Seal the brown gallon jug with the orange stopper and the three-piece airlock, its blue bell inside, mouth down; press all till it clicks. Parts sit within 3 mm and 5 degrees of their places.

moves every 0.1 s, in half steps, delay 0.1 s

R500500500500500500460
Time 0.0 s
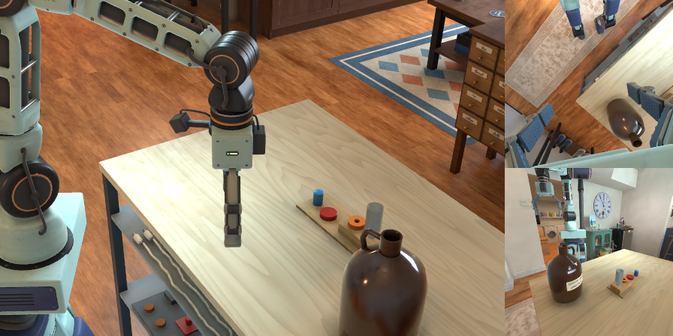C533 R497682498500600500495500600138e414593523

R507506511500500496460
R519514526501498490460
R535522546502496486460
R547530564502496486460
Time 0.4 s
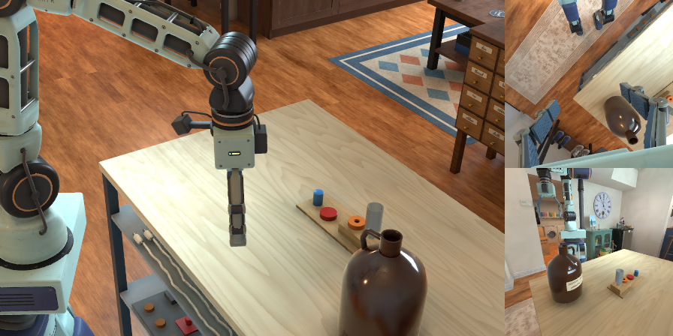C533 R501685504506600501493499600105e414593522

R556538575502496486460
R558540577502496486469
R558538577504496484500
R558538577504496484500
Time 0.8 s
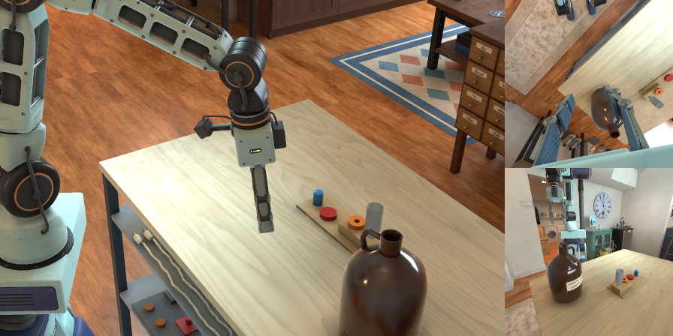C533 R513694520516599503490499600060e420594529

R558538577502496484500
R558538577502496484500
R557538579502494484500
R560538577502494484500
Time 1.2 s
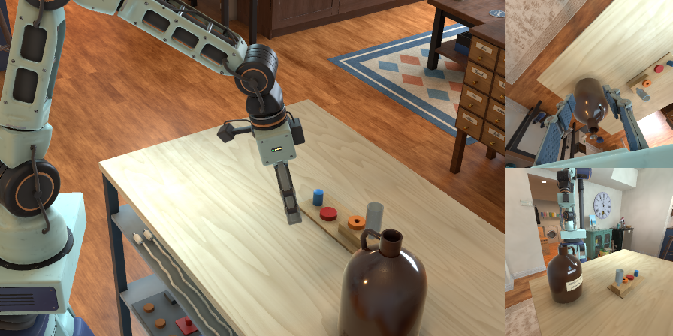C533 R524701535525597504488499599060e426596536

R560538577504496484500e537522549
R558538577504496484500
R557538579502496484500
R560536577502496484500
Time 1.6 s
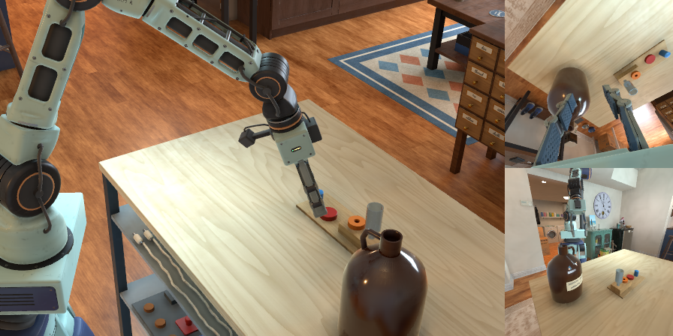C533 R538711555536593507484499599060e437603548

R559538579504494484500
R558538577504496484500
R559538579504496484500
R559536579502494484500
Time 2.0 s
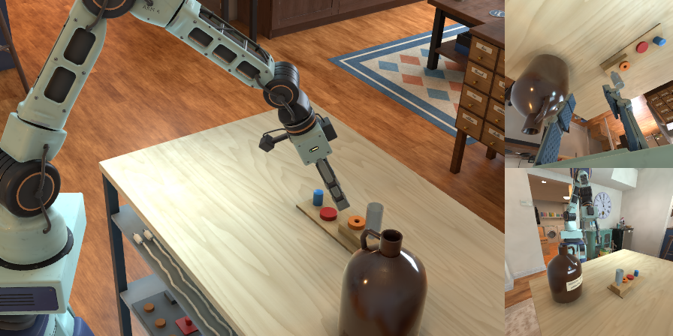C533 R551720572545589510481498598060e445611557

R560538577502496484500
R557538579504496484500
R554536575504494484500
R551532566502496484500
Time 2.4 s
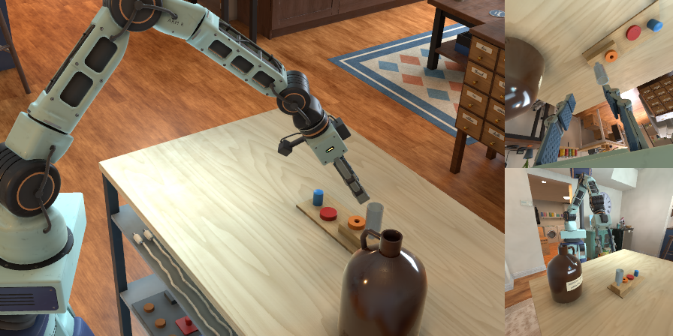C533 R562727587553584513478499598060e452619564

R540524551502496484500
R528516537504494484500
R516506518503496488500
hold
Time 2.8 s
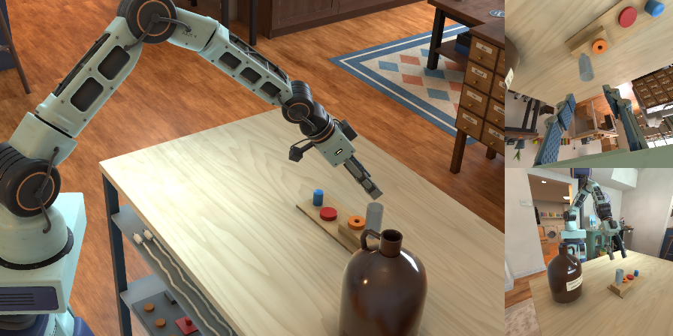C533 R570732597561577516475500597060e457627569

hold
hold
R502502500
R504518500
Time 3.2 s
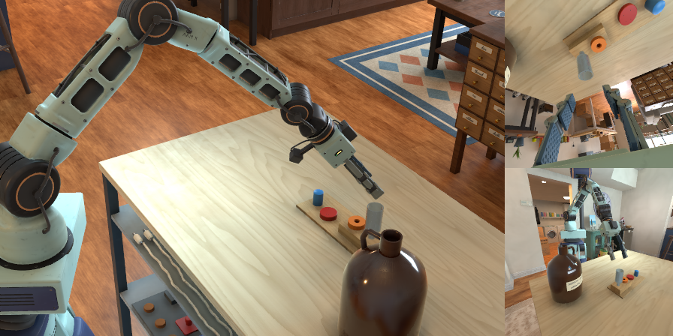C533 R570732597562577516475500597060e457627569

R506536501
R508552503
R511562505
R514560504
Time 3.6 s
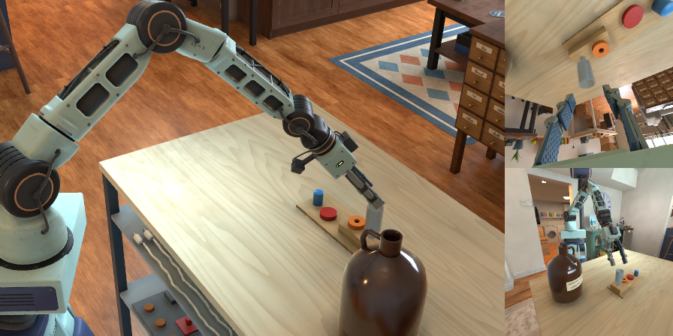C533 R571741598562577516475500597060e461631569

R512548501500500498500
R508534503
R506522503
R502512500
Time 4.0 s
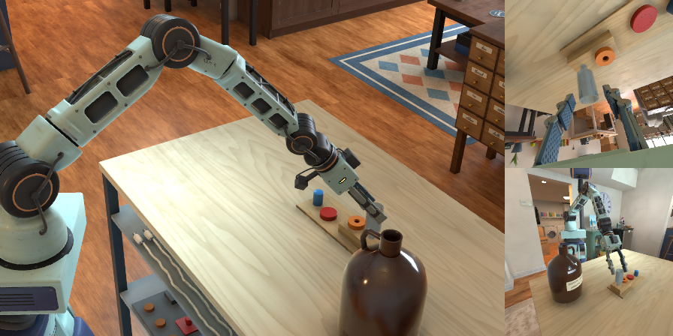C533 R574751598562577516475500597060e467639570

R500504500
hold
R500500500500500500460
R500500500500500500460
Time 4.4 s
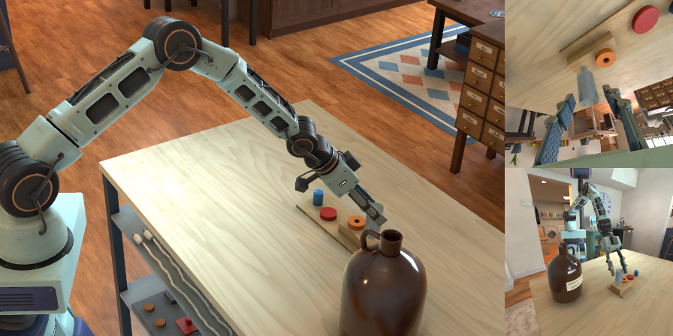C533 R574751598562577516475500597057e467639570

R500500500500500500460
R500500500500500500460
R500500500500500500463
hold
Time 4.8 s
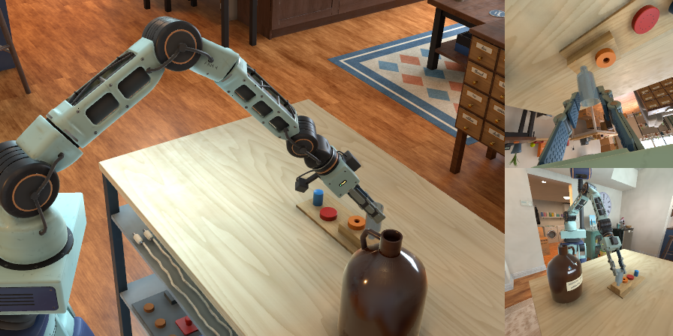C533 R574751598562577516475500597037e467639570

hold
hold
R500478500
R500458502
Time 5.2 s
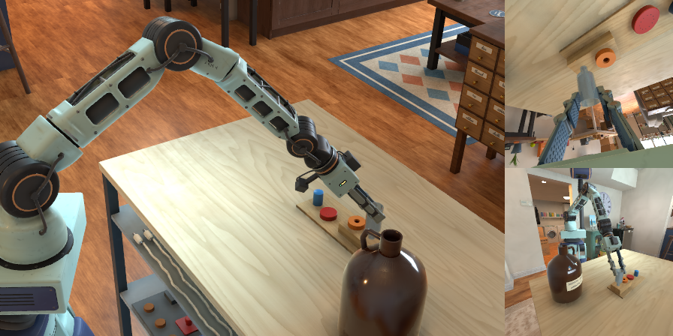C533 R574750598563576516475500597036e467638570

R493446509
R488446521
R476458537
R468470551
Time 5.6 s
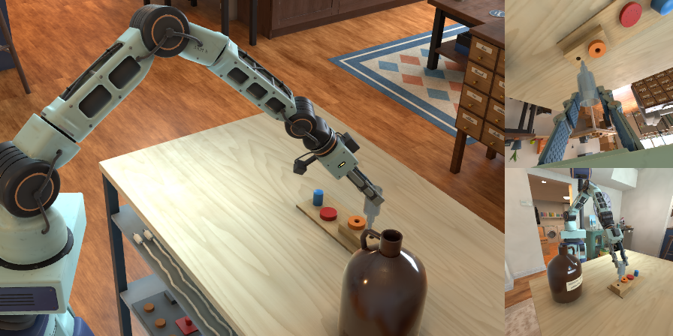C533 R572740601562577516475500597038e462634571

R471486545
R481496528
R490500513
hold
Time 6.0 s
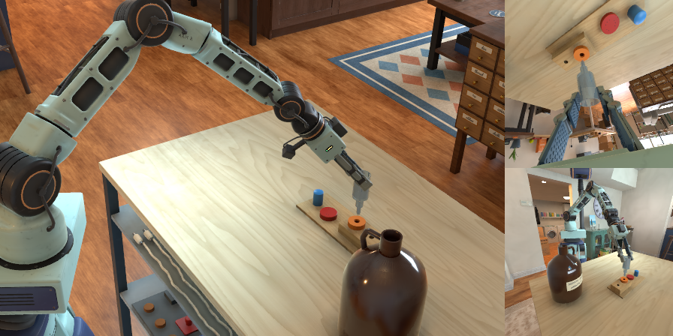C533 R566737610562577516475500597037e453633579

R500500500
hold
R502502500
R500514498
R500528498
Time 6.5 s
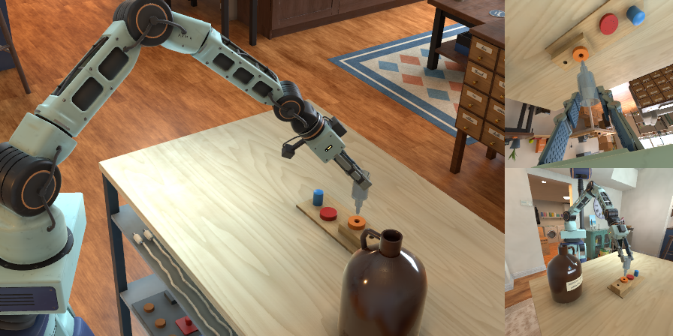C533 R566738610562577516475500597036e454633579

R500530498
R500524500
R500520500
R500520500
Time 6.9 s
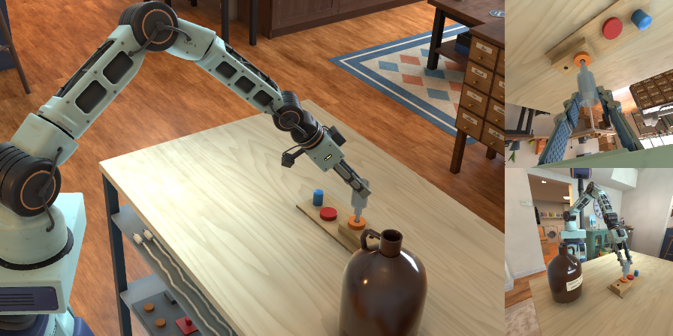C533 R566744610562577516475500597036e456636579

R500520500
R500520500
R500520500
R498522502
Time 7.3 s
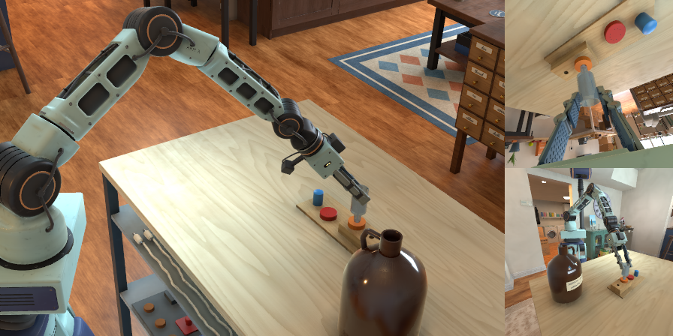C533 R566748609562577516475500597036e458638579

R496524500
R496530500
R496532500
hold
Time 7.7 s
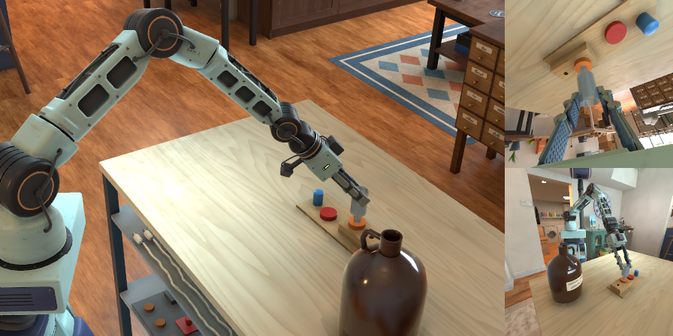C533 R566748609564575516475500597036e459639579

hold
R496510500
R496486500
R496452496
R501420488500504500500
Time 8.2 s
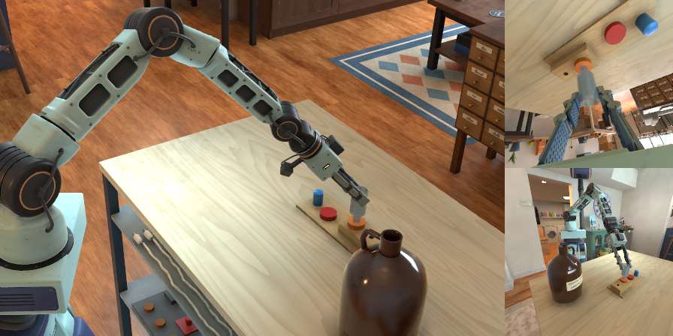C533 R566747609562577516475500597036e456635579

R501410472500506500500e460458499
R501410458500506500500
R500412446500506500500
R503416438
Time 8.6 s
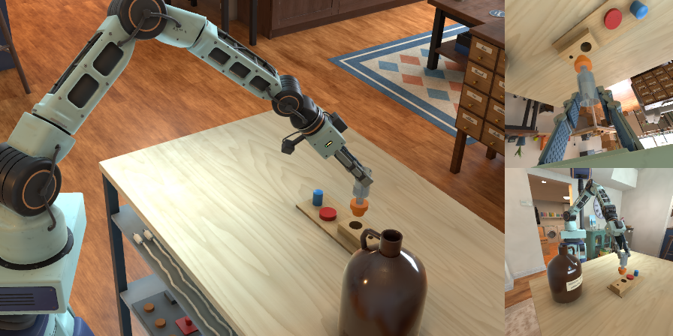C533 R566727602563576514478500598036e449625575

R503420436498504500500
R502422434498506500500
R500422434500506500500
R502424430500506500500
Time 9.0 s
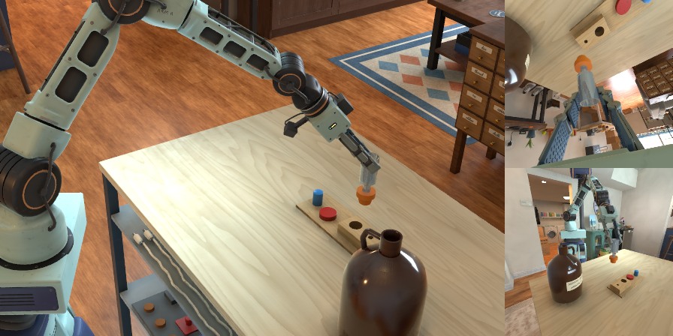C533 R566712590564576512481501598036e445617569

R505430426500506500500
R503432426500506500500
R503434422
R503438418498504500500
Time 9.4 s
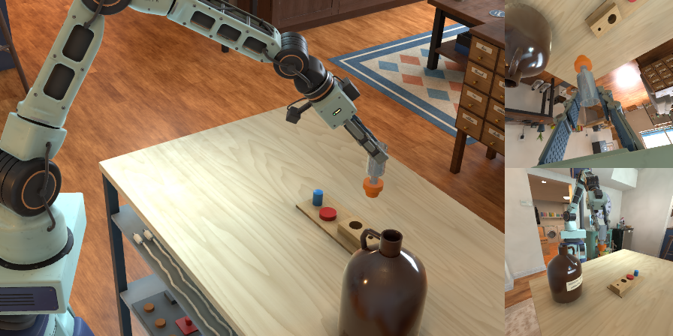C533 R567695574564576509485500599036e440609560

R504444414498506500500e488480468
R502450414500506502500e492484469
R503458408500506500500
R503470402500506500500
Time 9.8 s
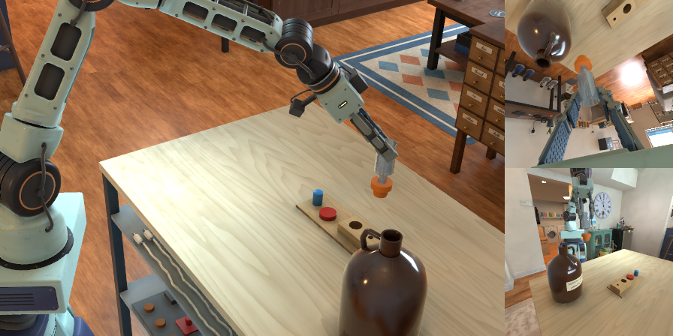C533 R567681553564576506489501599036e438603549

R502488412500504500500
R501500424498504500500
R500510446498506500500
R500512464500506500500
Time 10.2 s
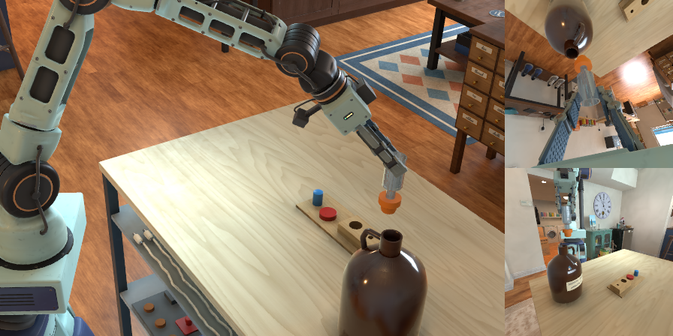C533 R568679534565576504493501600036e439602543

R502508482
hold
hold
hold
